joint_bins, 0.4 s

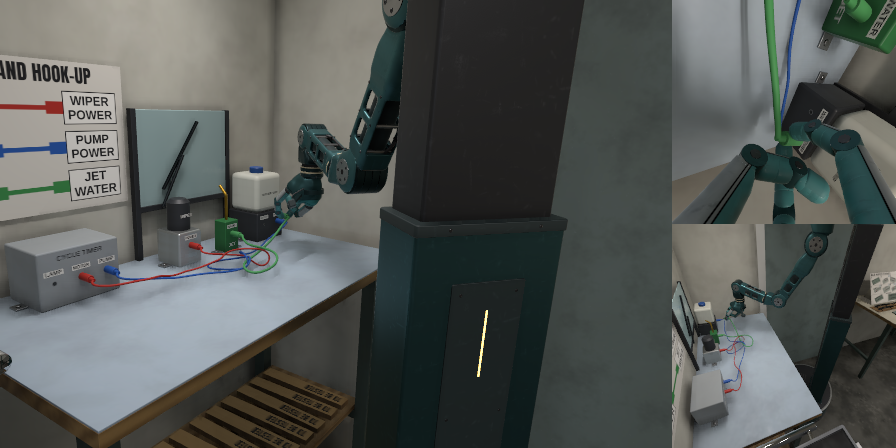R joints -7 23 86 0 -109 -19, 585 89 87, 58 28 -77, 70 33 64, 22, tips 0 30 105, 13 8 152, -12 7 151. Torso joints 726. Base. Camera -666 398 391, 91 -33 -24, -33 -94 5

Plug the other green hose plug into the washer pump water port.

133 147 94 126 142 81 13 128 128 128 128 128 128 128 128 128 128 128 128 128
